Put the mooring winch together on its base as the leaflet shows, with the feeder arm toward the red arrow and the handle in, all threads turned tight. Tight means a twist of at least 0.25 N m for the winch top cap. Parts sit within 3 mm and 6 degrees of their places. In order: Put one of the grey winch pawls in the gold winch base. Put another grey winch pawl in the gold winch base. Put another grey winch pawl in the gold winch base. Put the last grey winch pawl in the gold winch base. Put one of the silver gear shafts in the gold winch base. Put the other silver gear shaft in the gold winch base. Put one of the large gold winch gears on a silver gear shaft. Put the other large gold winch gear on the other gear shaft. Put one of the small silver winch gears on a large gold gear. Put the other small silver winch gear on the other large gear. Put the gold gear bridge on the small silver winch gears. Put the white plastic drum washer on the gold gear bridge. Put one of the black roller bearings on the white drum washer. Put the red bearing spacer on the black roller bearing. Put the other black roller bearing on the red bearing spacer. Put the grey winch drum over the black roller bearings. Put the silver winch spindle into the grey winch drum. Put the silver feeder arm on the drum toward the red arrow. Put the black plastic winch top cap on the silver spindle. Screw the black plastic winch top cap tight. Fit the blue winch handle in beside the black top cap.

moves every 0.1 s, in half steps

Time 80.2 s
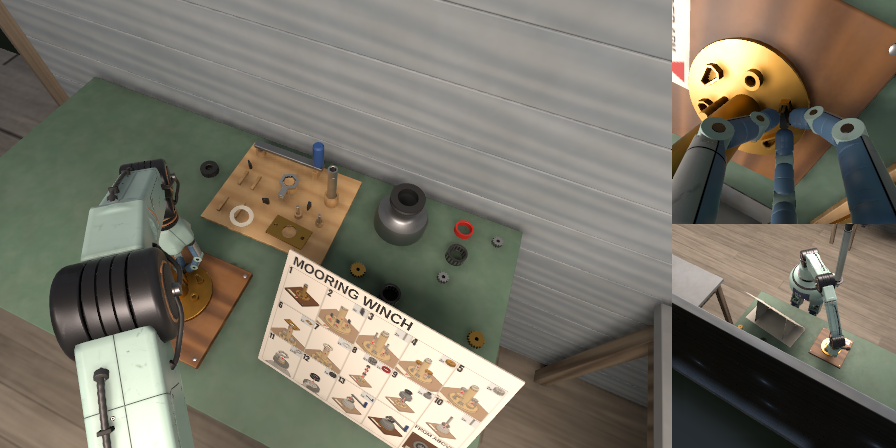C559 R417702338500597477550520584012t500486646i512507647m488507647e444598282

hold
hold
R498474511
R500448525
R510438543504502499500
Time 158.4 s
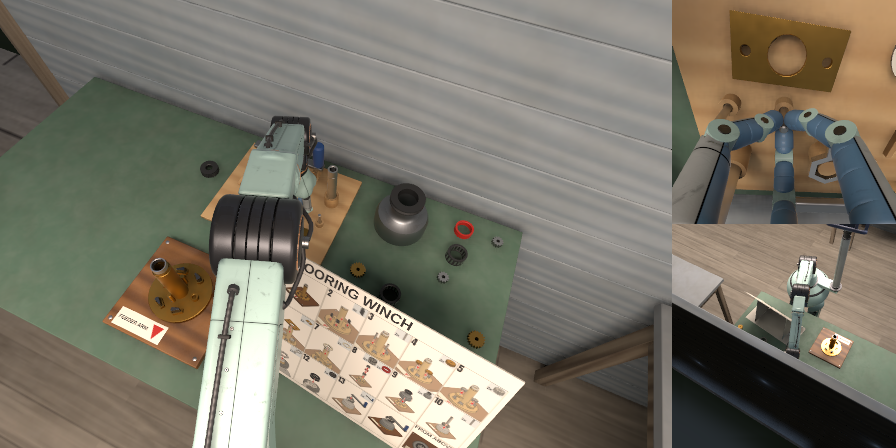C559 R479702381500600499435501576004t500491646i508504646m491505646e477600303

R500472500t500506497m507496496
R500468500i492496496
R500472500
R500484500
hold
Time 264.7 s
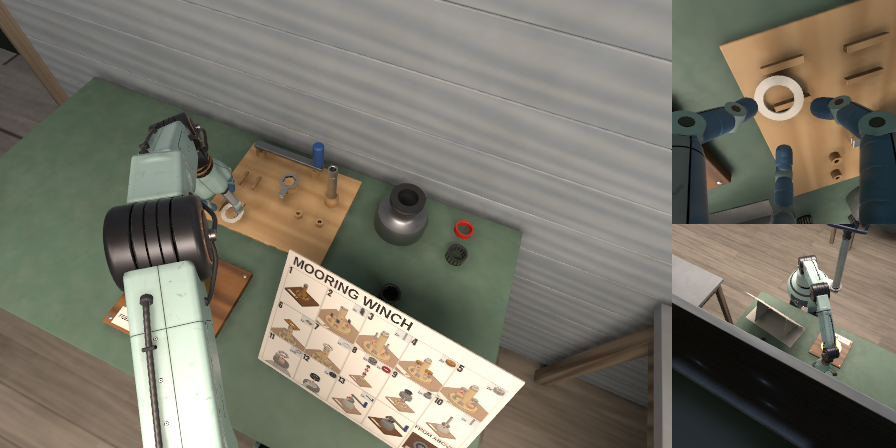C559 R436698380515598510591482537055t500465646i531518646m470518647e450598300

hold
hold
R500516500496484499500
R502530500493468497500
R502536501493466496500
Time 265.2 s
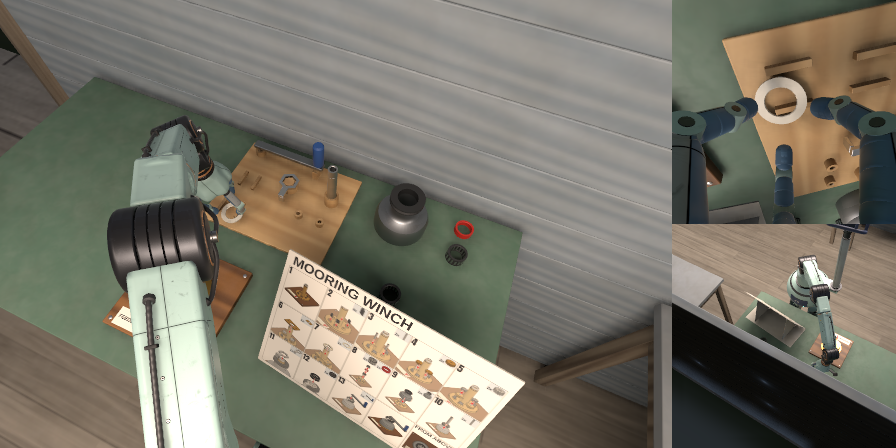C559 R436701380516598508586482548055t500465646i531518646m470518647e450601301

R500536502495474495500
R500532500498484499500
R500524500
R500512500
R500504500
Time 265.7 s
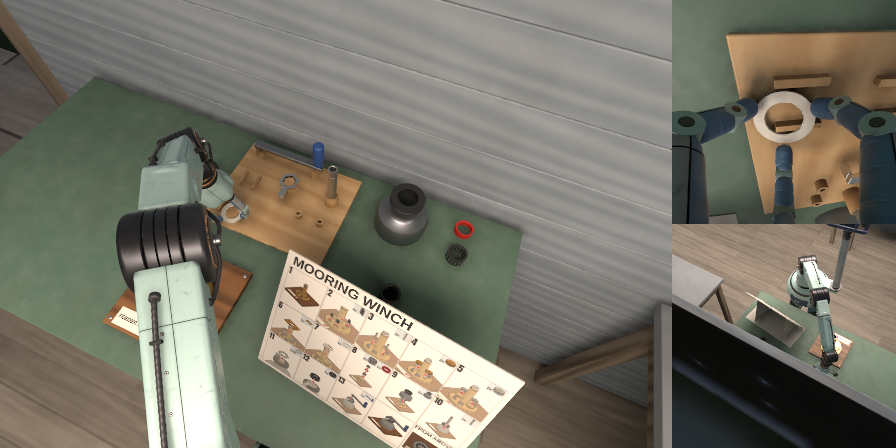C559 R436708380517598508578482560054t500465646i531518646m470518647e450606302

hold
hold
Rt500499501
R500504500
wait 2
Rt500511500i490494500m510494500
hold
R502504501t500512500i490494500m511494500
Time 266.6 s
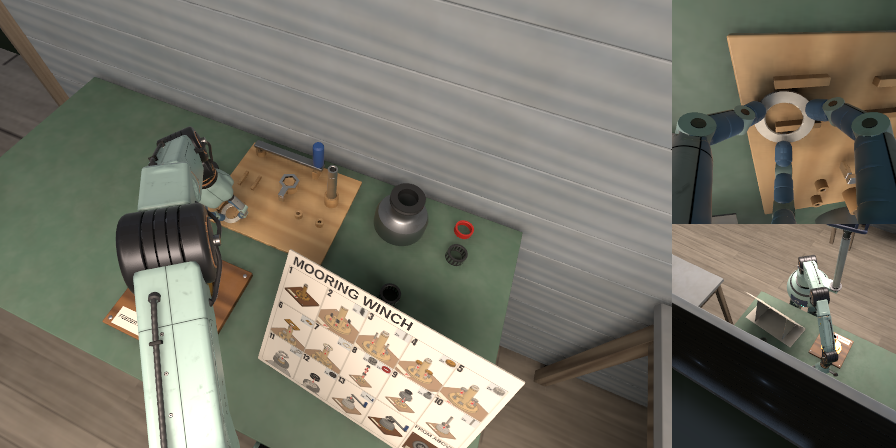C559 R436708380516598508578482559043t500473647i527515647m474515648e450605302

Rt500501500i497499499m503499499
Rt500504498i493496497m507496497
Rt500507496i489494495m511494494
Rt500509496i488493495m513493494
hold
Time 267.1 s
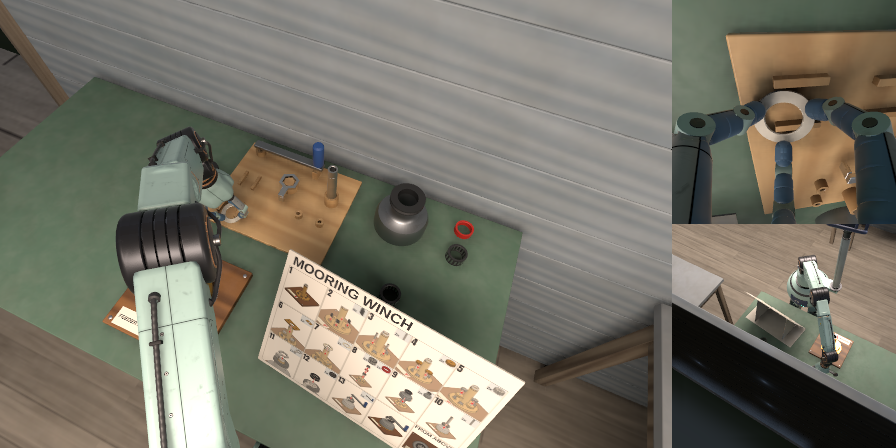C559 R436708380516598508578482559043t500472647i527515647m474515647e450605302

Rt500509497
Rm512493495
hold
R500498500
R500488500
R500476500
R500472500t500506498i492496497m508495497
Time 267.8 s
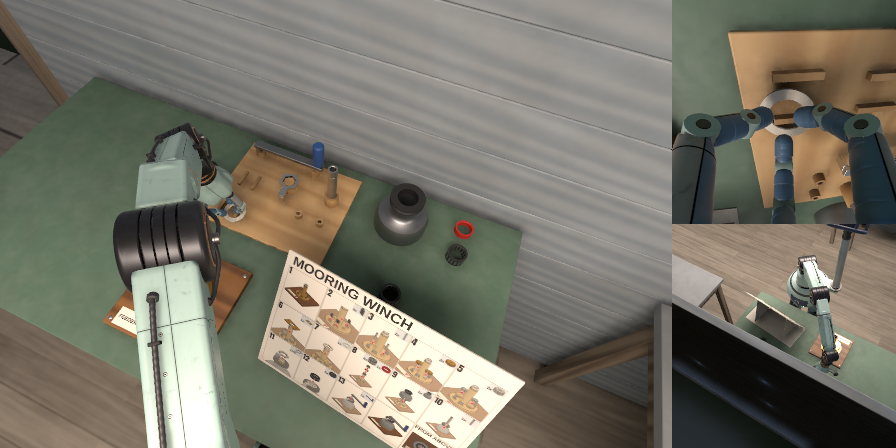C559 R436704380517598508578482559021t500481644i516509643m485509642e450604301

R500480500t500504499i495498499m504498499
Rt500499503i503502504m497502504
R500498500i503502505
Rt500497502i503502503m497502503
R500498500t500493501i507504502m493504502
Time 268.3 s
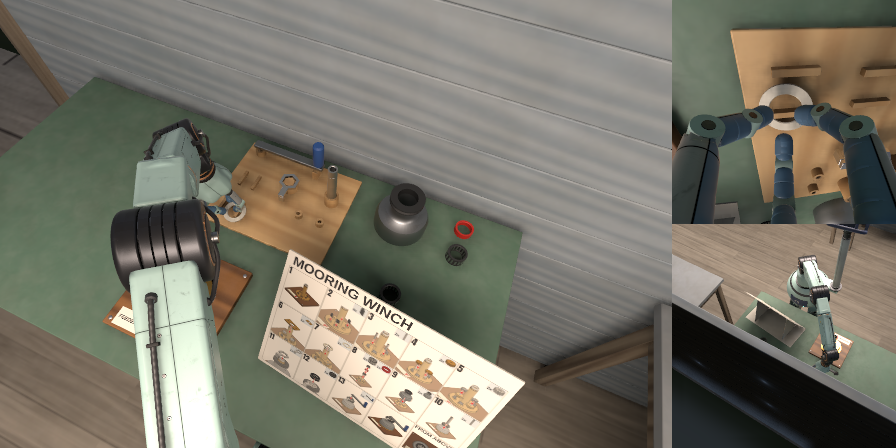C559 R436703380517598508578482559024t500480646i517510646m483510646e450602301

R500484500t500485500i513508500m486508501
R500468500
R500474498
R500490498
hold
